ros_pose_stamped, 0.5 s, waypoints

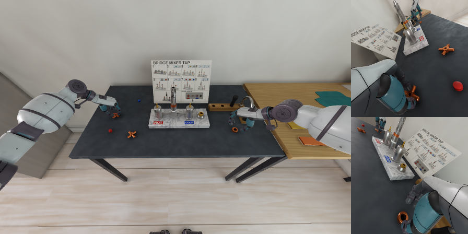R 624 -375 835, 3 2 -100, 77 63 3, 46, tips 21 25 153, 34 91 155, 9 91 154. L 742 416 807, 1 -3 -100, -31 95 -3, 6, tips 21 -39 153, 24 -78 155, 9 -54 80. Base. Head 0 50. Camera 205 0 1411, 64 0 -77, 0 -100 0
right_pose: {position: {x: 0.6239, y: -0.3745, z: 0.8354}, orientation: {x: 0.428, y: 0.903, z: 0.014, w: 0.008}}
right_gripper: {position: 0.0458}
right_thumb: {thumb_x: 0.0213, thumb_y: 0.0246, thumb_z: 0.1529}
right_index: {index_x: 0.0338, index_y: 0.0907, index_z: 0.1545}
right_middle: {middle_x: 0.0092, middle_y: 0.0909, middle_z: 0.1543}
left_pose: {position: {x: 0.7417, y: 0.4158, z: 0.8068}, orientation: {x: -0.158, y: 0.987, z: -0.016, w: 0.001}}
left_gripper: {position: 0.0062}
left_thumb: {thumb_x: 0.0214, thumb_y: -0.0393, thumb_z: 0.1530}
left_index: {index_x: 0.0239, index_y: -0.0775, index_z: 0.1546}
left_middle: {middle_x: 0.0087, middle_y: -0.0543, middle_z: 0.0803}
base: {forward: 0.0000, left: 0.0000, turn_left: 0.000}
head: {pan: 0.002, tilt: 0.871}

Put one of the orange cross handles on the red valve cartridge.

right_pose: {position: {x: 0.6236, y: -0.3746, z: 0.8357}, orientation: {x: 0.433, y: 0.902, z: 0.008, w: 0.006}}
right_gripper: {position: 0.0459}
right_thumb: {thumb_x: 0.0214, thumb_y: 0.0245, thumb_z: 0.1529}
right_index: {index_x: 0.0338, index_y: 0.0905, index_z: 0.1545}
right_middle: {middle_x: 0.0093, middle_y: 0.0906, middle_z: 0.1543}
left_pose: {position: {x: 0.7364, y: 0.3617, z: 0.8785}, orientation: {x: -0.201, y: 0.979, z: -0.015, w: 0.003}}
left_gripper: {position: 0.0000}
left_thumb: {thumb_x: 0.0223, thumb_y: -0.0514, thumb_z: 0.1495}
left_index: {index_x: 0.0253, index_y: -0.0663, index_z: 0.1511}
left_middle: {middle_x: 0.0087, middle_y: -0.0543, middle_z: 0.0793}
base: {forward: 0.0000, left: 0.0001, turn_left: 0.000}
